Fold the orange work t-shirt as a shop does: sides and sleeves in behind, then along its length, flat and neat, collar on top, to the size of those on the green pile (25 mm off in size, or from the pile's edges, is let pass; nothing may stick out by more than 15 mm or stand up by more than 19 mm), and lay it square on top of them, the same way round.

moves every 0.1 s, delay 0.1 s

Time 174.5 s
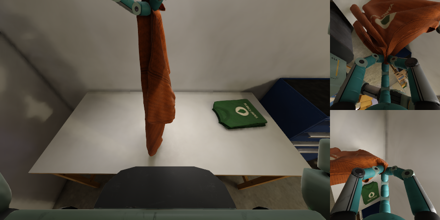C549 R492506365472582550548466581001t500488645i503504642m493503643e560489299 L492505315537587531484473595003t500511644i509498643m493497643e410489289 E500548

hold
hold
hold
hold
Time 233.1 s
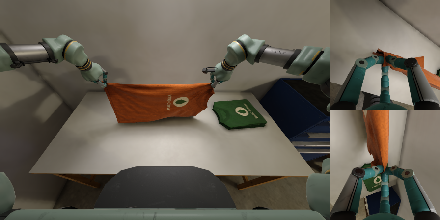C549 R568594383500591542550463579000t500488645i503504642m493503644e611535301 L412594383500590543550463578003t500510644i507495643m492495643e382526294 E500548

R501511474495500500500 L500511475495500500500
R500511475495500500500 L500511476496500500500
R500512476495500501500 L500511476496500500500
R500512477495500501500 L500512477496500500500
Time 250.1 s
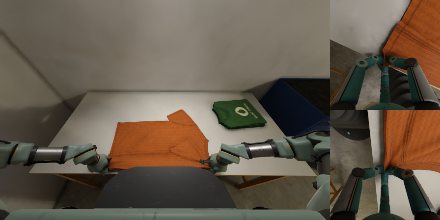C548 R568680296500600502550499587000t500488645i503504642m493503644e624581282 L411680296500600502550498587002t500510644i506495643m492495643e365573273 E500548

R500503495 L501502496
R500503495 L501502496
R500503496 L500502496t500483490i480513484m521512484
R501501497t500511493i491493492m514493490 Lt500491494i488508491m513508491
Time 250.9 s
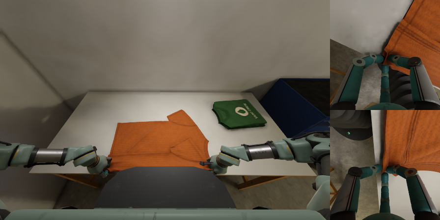C548 R568682294500600502550499587020t500479645i514508644m485508644e624582282 L411682295500600502550498587021t500521645i515491645m485491645e365574273 E500548

R503498498t500495500i508504501m493504501 L498497498t500506501i507496501m493496501
R502498499t500499500i504502501 L498497498t500501500m498499500
R503498499 L498497498t500499500
R503498499 L498498499
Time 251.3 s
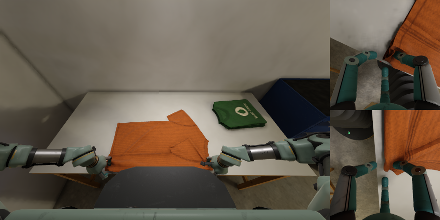C548 R569681294500600502550499587043t500470646i526515646m474515646e625581281 L410681295500600502550498587044t500530647i525485647m474485647e364574272 E500548

R503498498i499500500 L497498499
R503498498 L497498499
R503496498 L497497498
R508489499 L494491499
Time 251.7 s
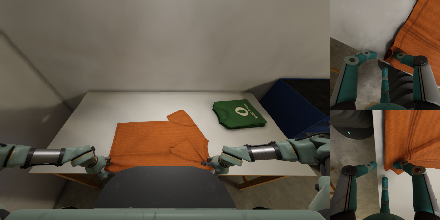C548 R570681294500600502550499587043t500470646i526515647m474515646e626581280 L410681294500600502550498587043t500529647i525485647m474485647e364573271 E500548

R512481499 L490484499
R515474500 L487478500
R513471502 L487475500
R508468504 L490473502499500500500
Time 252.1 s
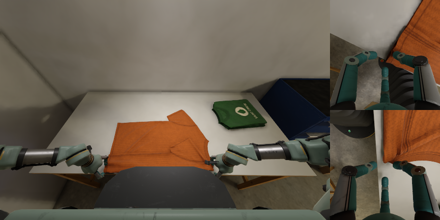C548 R574675294500600502550499587043t500470646i525515647m474515646e629577278 L406676294500600502550498587043t500529647i525485647m474485647e361570268 E500548

R503466508501500500500 L493471504
R498464513 L496469508e496484495
R494462518502500500500 L497467511e497483497
R492461524502500500500 L497466515
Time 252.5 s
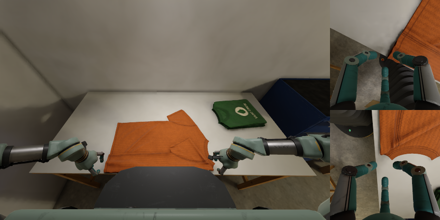C548 R575664297500600503550498587043t500470646i525515647m474515646e632570276 L404667297500600501550499587043t500529647i525485647m474485647e359565264 E500548

R490460528503500500500 L498465518
R488460532e492477520 L498464522
R487461534503500500500e489478522 L498464525499500500500
R485462536503500500500e486479524 L499464527
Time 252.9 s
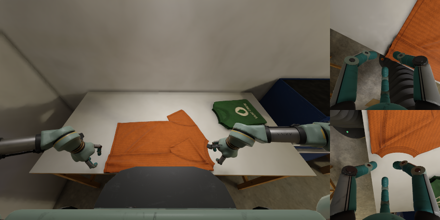C548 R571652307499600506550495587043t500470646i525515647m474515646e631564279 L403656303500600501550499587043t500529647i525485647m474485647e358560263 E500548

R485464537503500500500e487482522 L499464528
R485467537503500501500 L500465529
R485469535504500502500 L500466529
R484470535504500503500 L501468529
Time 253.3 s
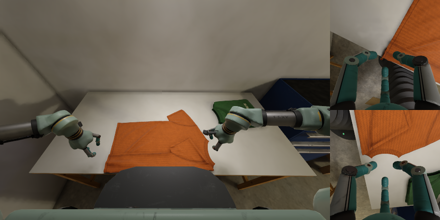C549 R566640319499600509550493586043t500470646i525515647m474515646e627557286 L403644312500600500550500587043t500529647i525485647m474485647e359555265 E500548

R483471535504500503500 L501469529
R482473537504500503500 L501470529
R482474538505500503500 L502471530
R481475538505500503500 L502473530
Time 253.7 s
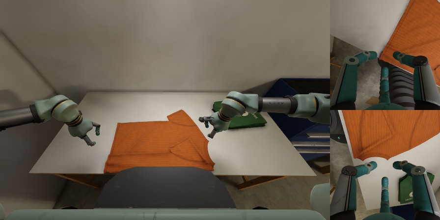C549 R561631332496599513550491586043t500470646i525515647m474515646e623553291 L403635322500600500550500587043t500529647i525485647m474485647e360552270 E500548

R480476537505500503500 L503474531
R480478537504500503500 L503475531
R480480536504500503500 L503476530
R480483535504500502500 L503478529
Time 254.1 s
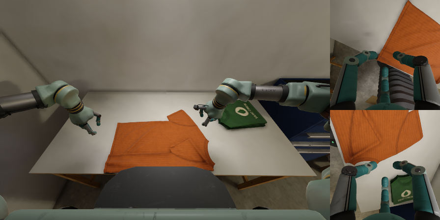C549 R554624344493598518550488586043t500470646i525515647m474515646e618550297 L403627332500600500550500587043t500529647i525485647m474485647e364548276 E500548

R480484534504500502500 L503479529
R481486533504500502500 L504481528e516488524
R482487532503500502500 L504483526
R483489529503499502500 L503485524
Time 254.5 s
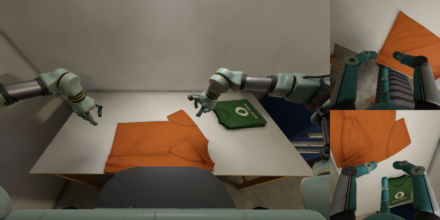C549 R547619356491597522551486585043t500470646i525515647m474515646e611548303 L404620342500600500550500587043t500529647i525485647m474485647e368545282 E500548

R485491526503500502500 L503486522
R490494517 L503490515
R495496508
hold
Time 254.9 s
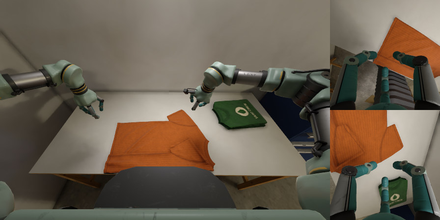C549 R543617364489596524551485585043t500470646i525515647m474515646e605548307 L405617349500600500550500587043t500529647i525485647m474485647e372542287 E500548

R500498499
hold
hold
R501501499 L500500499
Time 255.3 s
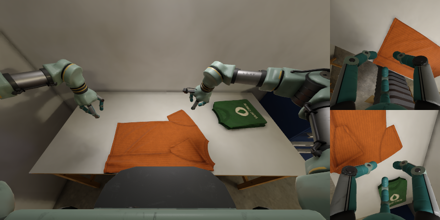C549 R542616365489596525551484585043t500470646i525515647m474515646e605548308 L405616349500600500550500587043t500529647i525485647m474485647e372542288 E500548

R501505499e498506501 L500505499e503506505
R501511499e498512501 L500511499e503512505
R501519498e498519502 L501519499e504519505
R500526498e498527502 L501526498e503526504
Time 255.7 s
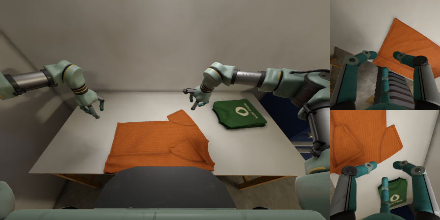C549 R542618365489596525551484585043t500470646i525515647m474515646e605548308 L405618350500600500550500587043t500529647i525485647m474485647e372542288 E500548

R500529498e498530502 L501528498e503529504
R500527499e498529501 L501526498e503529504
R501526499e498529501 L501526499e503529504
R501526499e498529501 L501526499e503529504
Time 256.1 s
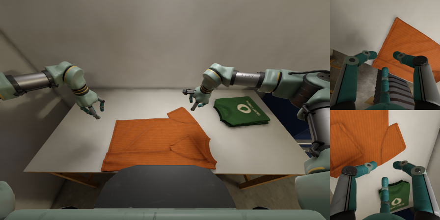C549 R542619365489596525551484585043t500470646i525515647m474515646e605548308 L405618349500600500550500587043t500529647i525485647m474485647e372542288 E500548

R501526498e499530501 L501526499e503530504
R501526498e498529501 L501525499e503529504
R501527499e498530501 L500527499e503530504
R501529499e498531501 L500528498e503531504
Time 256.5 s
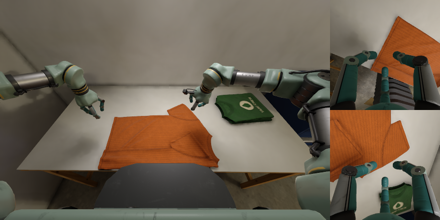C549 R542618365489596525551484585043t500470646i525515647m474515646e605547308 L405618350500600500550500587043t500529647i525485647m474485647e372541288 E500548

R501530499e498532501 L500529498e503532504
R500529499e498532501 L501528498e503531504
R500529498e498532501 L501528499e503531504
R500526498e498530501 L501526499e503530504
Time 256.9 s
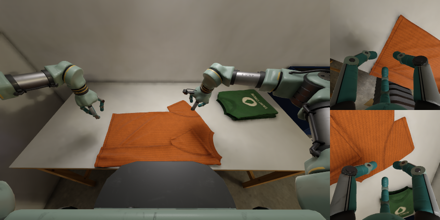C549 R542618365489596525551484585043t500470646i525515647m474515646e605547308 L405618349500600500550500587043t500529647i525485647m474485647e372541288 E500548

R501521498e499526501 L501521499e503527503
R501513499e499518501 L501513499e503520504
hold
L500500499500500500500
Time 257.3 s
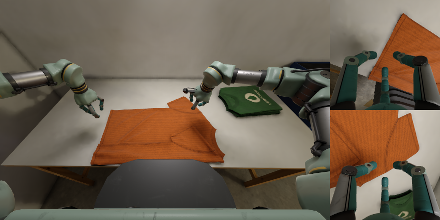C549 R542616365489596524551485585043t500470646i525515647m474515646e605547308 L405616350500600500550500587043t500529647i525485647m474485647e372541288 E500548

hold
L500500498
hold
hold
R498499505t500499500i502501500m499501500 L501501503t500498499i498501499m502501499
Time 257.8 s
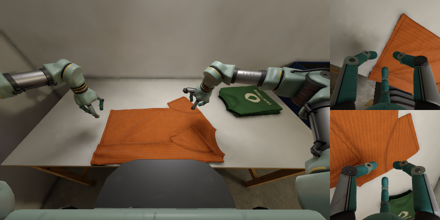C549 R542617365489596525551484585043t500470646i525515647m474515646e605548308 L405616350500600500550500587043t500529647i525485647m474485647e372542288 E500548

R496500511501499501500 L501502507t500495499i494504498m507504498
R494500517 L502503511t500498500i498501500m502501500
R494501520502500502500t500499500 L502504514t500495499i494503498m506503498
R493502521 L502505515t500502501i502499501m498499501
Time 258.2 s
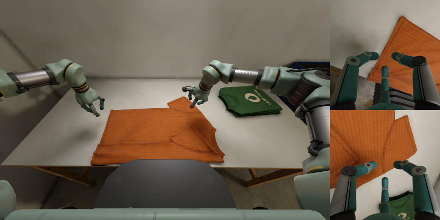C549 R541617369488596525551484585046t500470646i527516647m474515646e603548309 L405617352500600500550500587036t500526646i522487646m478487646e373542290 E500548

R493503521502500502500 L502506515t500502501
R492504522 L502507515
R492504523502500501500 L501508515t500501500
R491505524502500501500 L501509515
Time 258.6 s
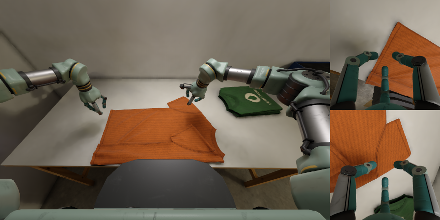C549 R538618376486595527551484585046t500469646i527516647m473516646e598550312 L406620357500600500550500587038t500527647i523487646m477487646e377544294 E500548

R491506524502500502500 L501509515
R491508524502500502500 L502510515
R492508524503500502500 L502511514
R492509523503500502500 L503511514
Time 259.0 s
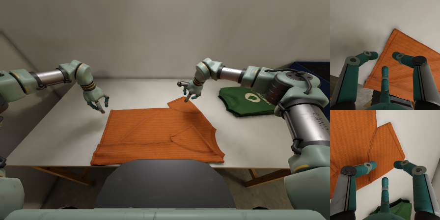C549 R535620385484595528551483584046t500469646i527516647m473516646e592552315 L406623363500600500550500587039t500528646i524487646m477487646e381546298 E500548

R492510522503500502500 L502512513
R492511521502500502500 L502512512
R492511521502500502500 L502513511
R492512520502500502500 L502514510
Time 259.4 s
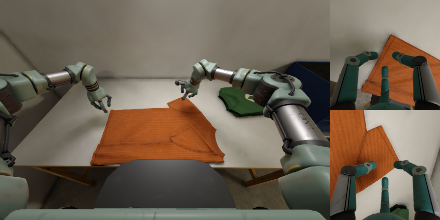C549 R532624392482594531552482584046t500469646i527516647m473516646e586556318 L406628367500600500550500587039t500528646i524487646m477487646e384549302 E500548

R492512519 L502515510
R492514518502500501500 L501516509
R493516518 L502516509
R493518517 L502517508
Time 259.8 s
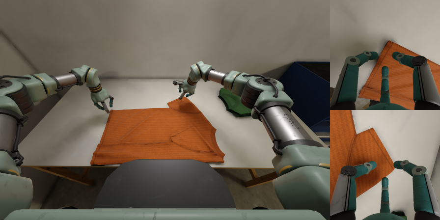C549 R529629399481593532552482584046t500469646i527516647m473516646e578560320 L407633371500600500550500587039t500528646i524487646m477487646e388552305 E500548

R493520515502500500500 L502516506
R495520513 L501516503
R496520509 L501515501
R499519506 L501514500
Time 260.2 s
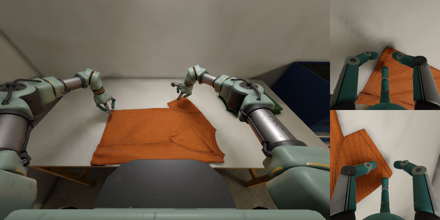C549 R527636405481592533552481583046t500469646i527516647m473516646e568566321 L407639373500600500550500587039t500528646i524487646m477487646e392557307 E500548

R500518504 L501513499
R500517502 L501512499
R500515500 L501511498
R501510498 L501507498
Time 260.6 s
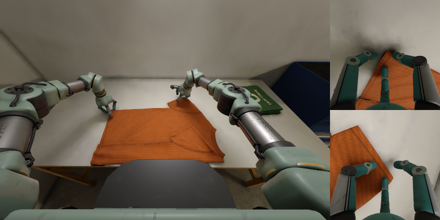C549 R527642407481592533552481583046t500469646i527516647m473516646e561570322 L407644374500600500550500587039t500528646i524487646m477487646e393560308 E500548

R501505497 L501505498500500501500
R502505497500500500500t500499501
Rm499499501 Lm498499501
Rm498499501 Lm498499502
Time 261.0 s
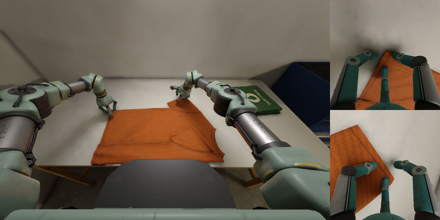C548 R526643409480592534552480583045t500470646i527516647m474516646e558572323 L407644375500600500550500587038t500527646i524487646m478486645e394561309 E500548

Rt500498501 Lt500501501m497500502
Rt500497502
Rt500501500i497498499m501498500 Lt500499500i498501500m500501501
Rt500504499i492495497m506495498 Lt500494498i492504497m506504498
Rt500507497i489493496m510493496 Lt500490497i487507495m511507496
Rt500505499i492495498m507495498
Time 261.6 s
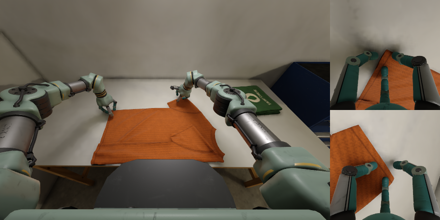C548 R527643409480592534552481583040t500472645i524514646m477515646e557572323 L407644375500600500550500587035t500525646i522488646m479487645e394561310 E500548

Rt500505499i492496497m507495497 Lt500493498i491505497m509506497
Ri496498499m504497499 Lt500497500i497502499m504503499
Rt500500501i499499500m501499500 Lt500500501i501500501m500500501
Rt500498502i502501502m498501502 Lt500503503i503498503m497498503
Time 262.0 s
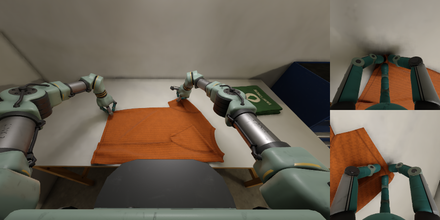C549 R526644408480592533552481583020t500480643i515509642m485508642e557573322 L407645375500600500550500587011t500515643i510494641m489494642e394561309 E500548

Rt500497503i504502503m497502503 Li504498503m496498503
Rm496502502 Lt500504503i504498503m496498503
Rt500496502i503502501 Lt500504502m496498502
R501502496t500495502i503502501m496502502 L501502498t500505502i504498501m495497502
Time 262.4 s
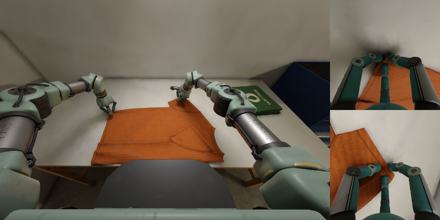C549 R526644408480592534552481583023t500480644i518510645m484510644e557572322 L407645375500600501550499587016t500516644i514492645m487493644e394561309 E500548

R501502496t500494502i504502501m495503502 Lt500507502i505497501m493496503
Ri504502501m494503502 Li506497502m493496503
Rt500493503m494503502 Lt500507502i505497501m493496503
Rt500492503m493503502 Lt500507502i504497501m492495503
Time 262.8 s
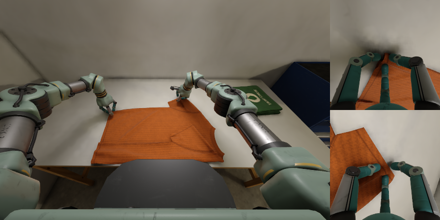C549 R526644408480592534552480583029t500479644i522512646m482511645e558572322 L407645375500600501550500587023t500520645i518490646m485491644e394561309 E500548

Rt500497502i497499500m499500501 Lt500501501i499501500m498499501
R502503496t500502500i493496498m505496499 Lt500497500i493504498m504502500
Rt500503499i492495497m506495498 Lt500493498i488507496m509505497
R502503496 Lt500492497i489506495m510506496
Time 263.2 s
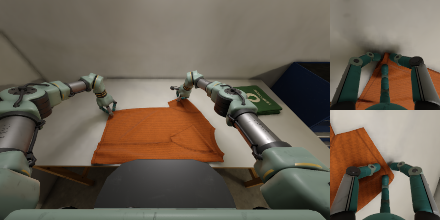C549 R526644408480592534552480583025t500480645i518511645m483511645e558572322 L407645375500600501550500587021t500519645i516491645m485491644e394561309 E500548

Rt500500501i498499500m501499500 Lt500496499i494503498m505503498
L501502497t500499501i499500500m501501500
R502501496 L501501497t500502502i503499502m498499502
R503502496 Lt500503502i503498502m497498502
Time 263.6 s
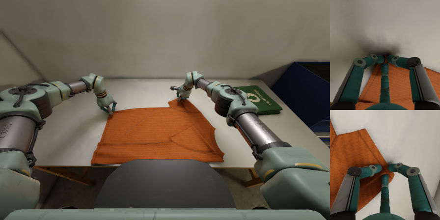C549 R526644408480592534552481583018t500483644i515509645m486508644e559572322 L407645375500600501550500587008t500514643i509495643m491495642e394561309 E500548

Ri501501500m499500501 Lt500503502i503498502m497498502
Rt500497502i502501501m498501502 Li503498502m496498503
Lt500504502
Rt500499501i499499500m500499500 Lt500504502i502499501m496498502
L502502498t500504502i503498501m495497502
R503503496t500502500i494497498m504497499 Lt500503502i501500501m497498502
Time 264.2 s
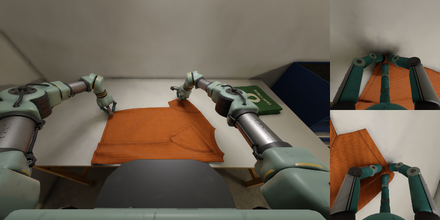C549 R527644408480592534552480583018t500483644i516509645m486508645e559572322 L407645375500600501550500587012t500515644i513493645m490494644e394561309 E500548

Rt500504499i492496496m507496497 Lt500500501i496502499m502501500
R503503495t500508497i488493494m511493494 Lt500496499i491505496m507504498
Rt500508497i489493494m511493494 L503503497t500492496i487508492m511507494
Rt500505498i493496496m507496496 Lt500494497i490506494m509506495
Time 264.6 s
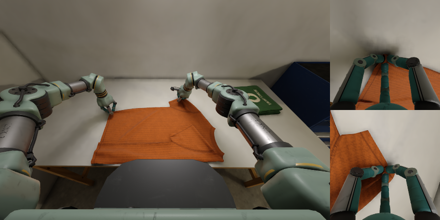C549 R527644407480592534552481583005t500489643i509505642m492505642e560573322 L408645375500600501550500587006t500513644i509495644m492495643e394561309 E500548

Rt500503500i495498498m505497498 Lt500497499i494503497m506503497
Rt500501501i497499500m503498499 Lt500498500i496502499m504502499
Rt500500501i499500500m502499500 Lt500499500i496501499m503501499
Rt500502500i496498499m504497499 Lt500495498i492503496m507504496
R503502496t500501500i497499499 Lt500495498m507504496
Rt500505498i493496496m507495496 L502502498t500491496i488506493m512506493
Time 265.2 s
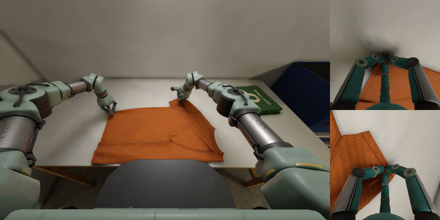C549 R527644407480592534552480583005t500489643i509505643m492505643e561573322 L408645375500600501550500587004t500512644i508496644m492496643e394561309 E500548

Ri492496496m508495496 Lt500491496i487507492m513507492
Rt500504499i493497497m507495497 Lt500491496
Ri494497497m506496497 L502502497
Rt500505498i492496496m508495495 Lt500489494i485508490m515509490
R503503496t500507497i489495494m511493494 Lt500487493i482509488m518510488
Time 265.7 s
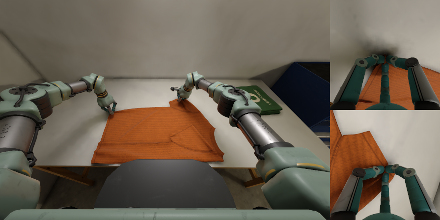C549 R527644407480592534552480583004t500490644i509504644m492505644e561573322 L408645375500600501550500587003t500511644i508497643m492496643e394561309 E500548

hold
Rt500512494i483491489m517490489 L502502497t500484491i479511485m521512485
R503503496t500513493i482490488m518489487 Li478511484m522512484
Rt500516490i478488484m522486483 L503502497t500484490
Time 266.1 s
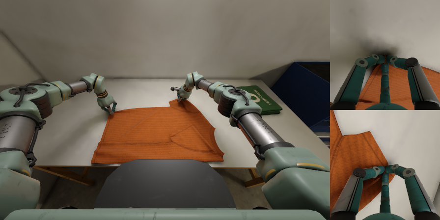C549 R527644407480592534552480583003t500491644i508504644m492505644e562573322 L408645375500600501550500587002t500510644i507497643m493496643e394561309 E500548

R504503496t500517490i477488483m523486482 Lm522513483
hold
R503503496 L502502498
hold
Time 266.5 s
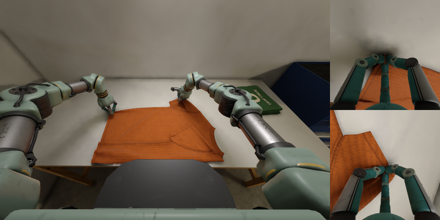C549 R527644407480592534552480583002t500491644i508504644m492506644e563573322 L409645375500600501550500587002t500510643i507497643m493496643e394561309 E500548

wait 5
R503498496 L502500497
R503492495 L502498497
R503487494 L501495497
R502481494 L501493496
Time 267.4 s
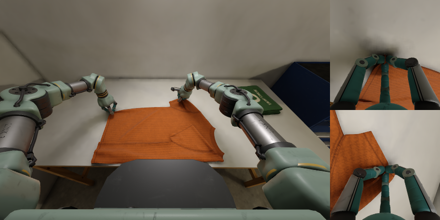C549 R528644406480592534552481583002t500491644i508504644m492506644e564572321 L409645374500600500550500587002t500510643i507497643m493496643e394561309 E500548

R501478493 L501491496
R500476492499500500500 L501490495
R501477491 L501489495
R501476491 L501490495
